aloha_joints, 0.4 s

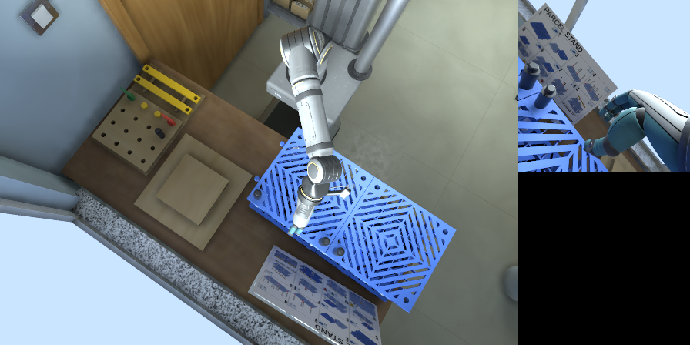R joints 0 32 47 76 -51 54 49, 549 267 324, 1 0 -100, 99 13 1, 45, tips 13 11 104, 17 68 105, 3 68 105. Torso joints 572. Base. Camera 675 217 1264, -18 -13 -98, -56 83 -1
[0.003, 0.555, 0.825, 1.322, -0.883, 0.949, 0.859, 0.55, 0.013, 0.011, 0.104, 0.017, 0.068, 0.105, 0.003, 0.068, 0.105, 0.572, 0.000, 0.000, 0.000]

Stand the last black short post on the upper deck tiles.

[0.286, 0.338, 0.809, 1.570, -0.767, 0.886, 0.927, 0.55, 0.013, 0.011, 0.104, 0.017, 0.068, 0.105, 0.003, 0.069, 0.105, 0.571, 0.000, 0.000, 0.000]
